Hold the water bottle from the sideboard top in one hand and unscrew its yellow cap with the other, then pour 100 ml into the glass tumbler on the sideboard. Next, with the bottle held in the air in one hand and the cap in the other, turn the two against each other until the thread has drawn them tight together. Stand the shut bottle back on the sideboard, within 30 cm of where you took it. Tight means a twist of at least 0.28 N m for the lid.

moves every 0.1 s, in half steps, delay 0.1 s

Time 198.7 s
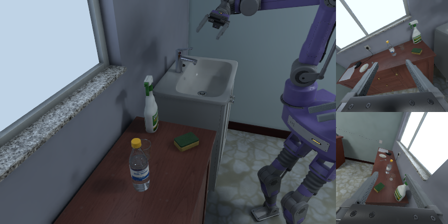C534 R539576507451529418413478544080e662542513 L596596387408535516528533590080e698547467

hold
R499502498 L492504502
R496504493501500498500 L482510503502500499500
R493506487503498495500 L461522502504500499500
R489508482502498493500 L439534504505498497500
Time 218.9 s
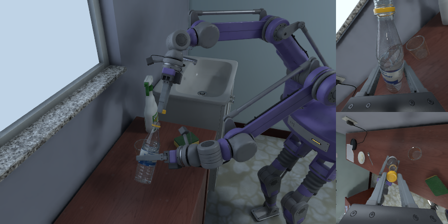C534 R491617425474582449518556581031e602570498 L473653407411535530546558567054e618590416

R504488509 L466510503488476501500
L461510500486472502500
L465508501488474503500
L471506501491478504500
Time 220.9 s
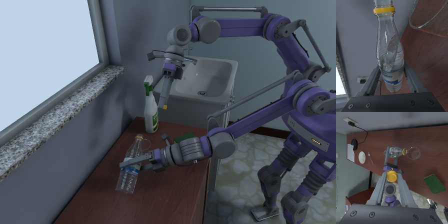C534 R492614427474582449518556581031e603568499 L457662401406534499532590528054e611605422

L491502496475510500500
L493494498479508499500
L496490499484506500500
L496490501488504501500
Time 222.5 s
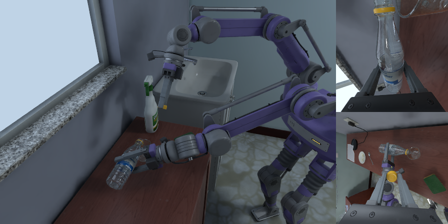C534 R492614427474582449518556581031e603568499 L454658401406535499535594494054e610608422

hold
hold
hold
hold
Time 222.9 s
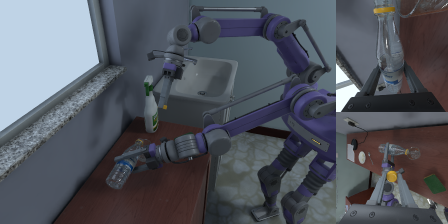C534 R492614427474582449518556581031e603568499 L454658401406534499534594494054e610608422

hold
hold
hold
hold
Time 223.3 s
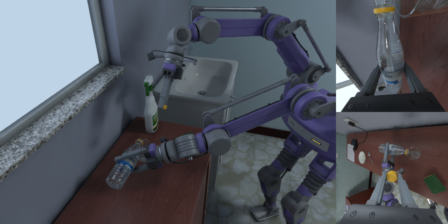C534 R492614427474582449518556581031e603568499 L454658401406534499534594494054e610608422

hold
hold
hold
hold
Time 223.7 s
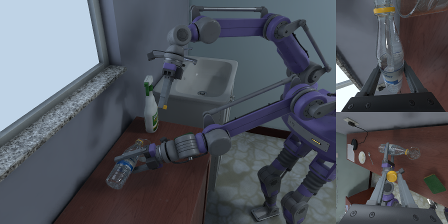C534 R492614427474582449518556581031e603568499 L454658401406534499534594494054e610608422

hold
hold
hold
hold
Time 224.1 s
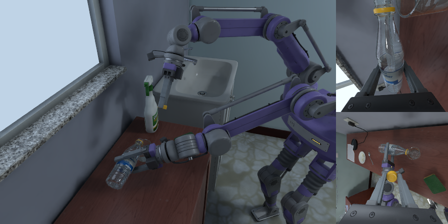C534 R492614427474582449518556581031e603568499 L454658401406534499534594494054e610608422

hold
hold
hold
hold
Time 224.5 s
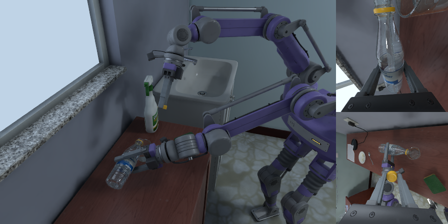C534 R492614427474582449518556581031e603568499 L454658401406534499534594494054e610608422

hold
hold
hold
hold
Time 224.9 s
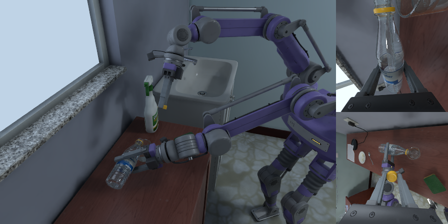C534 R492614427474582449518556581031e603568499 L454657401406534499534594494054e610608422

hold
hold
hold
hold
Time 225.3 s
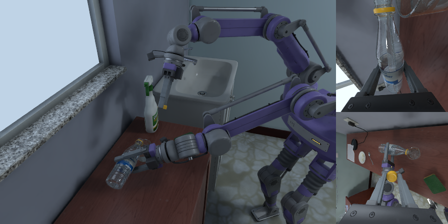C534 R492614427474582449518556581031e603568499 L454657401406534499534594494054e610608422

hold
hold
hold
hold
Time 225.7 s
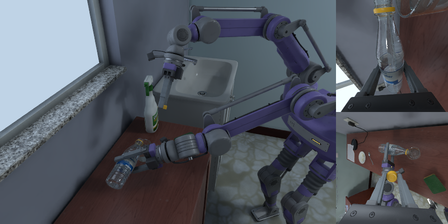C534 R492614427474582449518556581031e603568499 L454657401406534499534594494054e610608422

hold
hold
L506510498513496501500
L510522499525492500500
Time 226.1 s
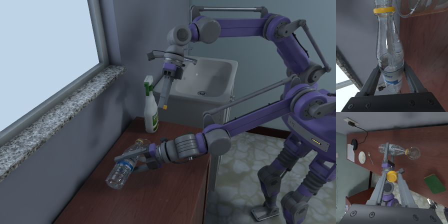C534 R492614427474582449518556581031e603568499 L454658401406534499534594495054e610608422

L512522499531490500500
L513516501531488500500
L513506503533488500500
L512496505533488500500
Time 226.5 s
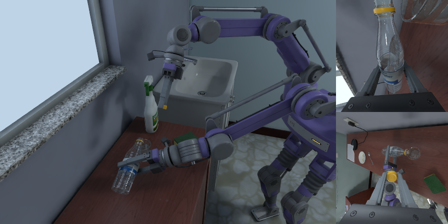C534 R492614427474582449518556581031e603568499 L457662401406534499533591523054e611606422

L512488507531488500500
L513484511531488500500
L512482513533488500500
L512484515533490500500
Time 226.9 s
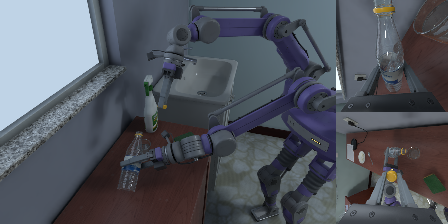C534 R492614427474582449518556581031e603568499 L459659403406535499530582548054e612600423

L514484515531492500500
R500500500 L518484514529496499500
R499502498 L525486510526504497500
R499506496 L533488506522514498500
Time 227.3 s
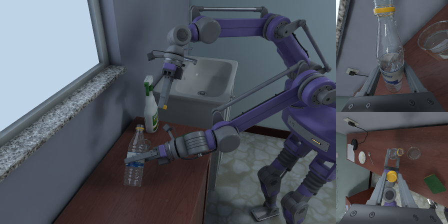C534 R491614427474582449518556581031e603568499 L463656406407535505529569566054e614594422

R496516491 L536486503518522497500
R492524486 L537486500514526496500
R492524486 L535488501512524497500
R494520487 L531488500510520499500
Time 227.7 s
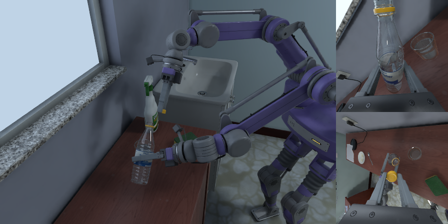C534 R490618425474582449518556581031e602570498 L470654407409536522541561568054e617591419

R496514491 L523490502506516500500
R496510493 L516494500504512499500
R498510494 L509496502
R499508496
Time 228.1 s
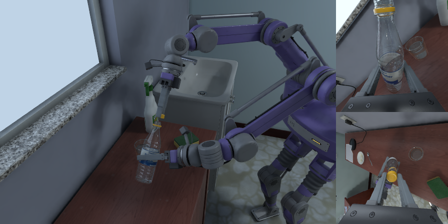C534 R489622422474582449518556581031e600572496 L475652407412535534548557566054e619589415

R499504498
R499502498
hold
hold
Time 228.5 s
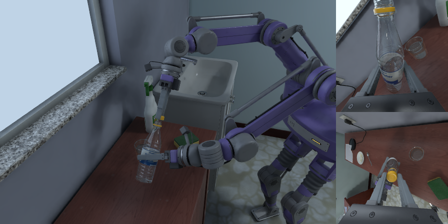C534 R489622422474582449518556581031e600573496 L475652407412535533548557566054e619589415

hold
hold
hold
hold
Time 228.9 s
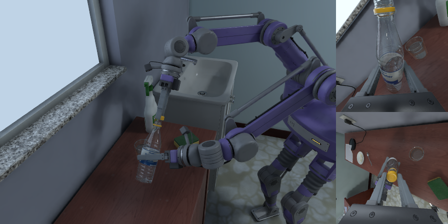C534 R489622422474582449518556581031e600573496 L475652407412535533548557566054e619589416

hold
hold
hold
R500502500498502499500
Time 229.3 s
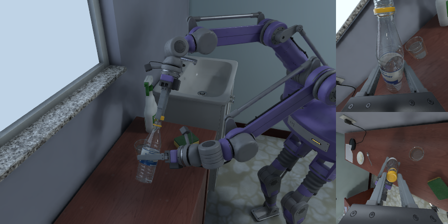C534 R489622422474582449518556581031e600573496 L475652407412535533548557566054e619589416

R498506501
R498506499
R498504499
R499502498
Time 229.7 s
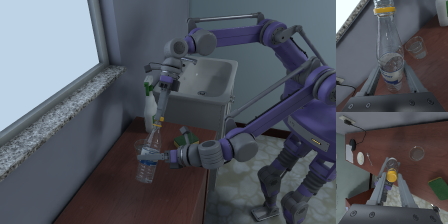C534 R489623422474582448519557580031e600573496 L475652407412535533548557566054e619589416

hold
hold
R499504498
R498508494500498500500
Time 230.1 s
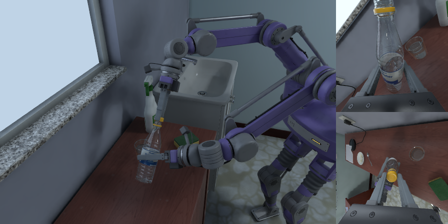C534 R489624422474582449519557580031e600573496 L475652407412535533548557566054e619589416

R497508495
R497508495
R499506496
hold
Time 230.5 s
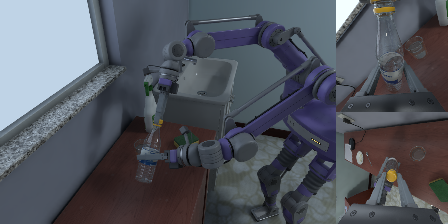C534 R488625420474581448518557580031e599574495 L475653407413535534548557566054e619589415

R502502499
hold
hold
R500502500
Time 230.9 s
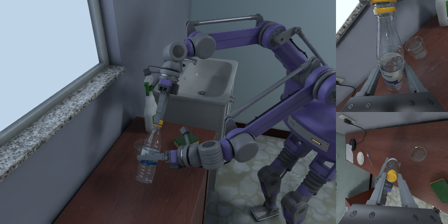C534 R488626420474581448518557580031e599574495 L475653407412535534548557566054e619589415

R500502500498508494500
R500502500493526483500 L500498500501500502500
R500502500486546471500 L500498500501498502500
R500502500480568456500 L501498498501496504500
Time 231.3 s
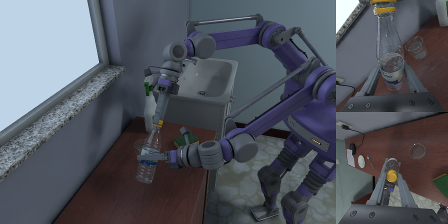C534 R488626420474581448539558571031e599574495 L475653407412534533548557567054e619589415

R502502499475584445500 L502498499501496504500
R500502500473588443500 L499496498501494504500
R500500500473588443500 L499496498502494506500
R502502499473588443500 L500496500502492508500
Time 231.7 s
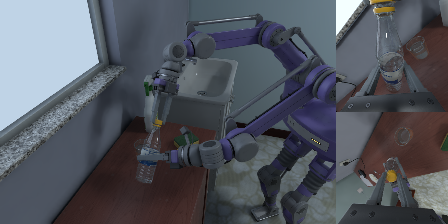C534 R488626420474581448590540517031e599574495 L475652406410532530543557570054e619588416

R502502499472590441500 L499496498502492508500
R500500500472590441500 L500496500502492508500
R500502500472588441500 L500498500502490508500
R500502500471588444500 L500498500503490510500
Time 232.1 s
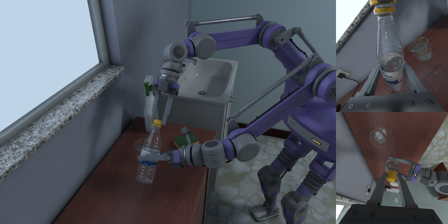C534 R488626420474582449591502458031e599574495 L474652406407528524536557573054e619587417

R500500500471588444500 L499496498503490510500
R501500498471588444500 L499496498503490510500
R500500500471588444500 L499496498504492507500
R500500500471588444500 L502498499504492507500
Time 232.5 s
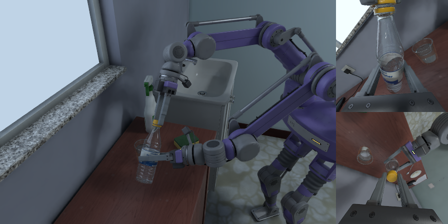C534 R488626420474582449529456415031e599575495 L474652406404521517526557578054e619587419

R500500500470590442500 L501498498504492507500
R500500500471590444500 L502498499503494505500
R500500500471590444500 L499498498503494505500
R500500500471590444500 L499496498503494505500
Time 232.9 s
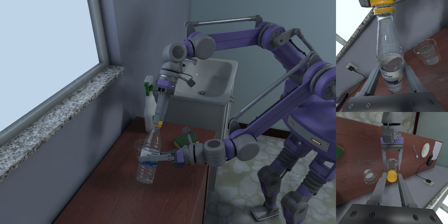C534 R488626420475582449452444433031e598575495 L474652406402517511519557580054e618587420

R500500500472584447500
R500500500476576455500 L502498499502498501500
R500500500480564462500
R500500500484550469500
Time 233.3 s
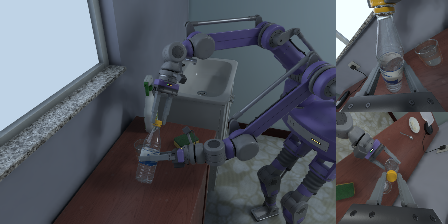C534 R488626420475582449410461482031e598575495 L474651406402516510517557580054e618587420

R498500501488540476500
R498500501489530482500
R500500500493522487500
R501500502496516493500
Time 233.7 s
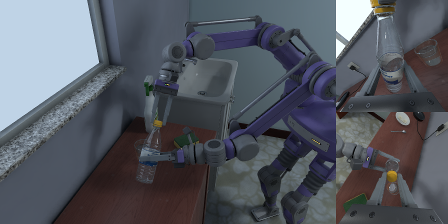C534 R488626420475582448404473503031e598576495 L474652405402517510518557580054e618587420

R500500500497510495500
R500500500500498500500 L500498500501500502500
hold
hold
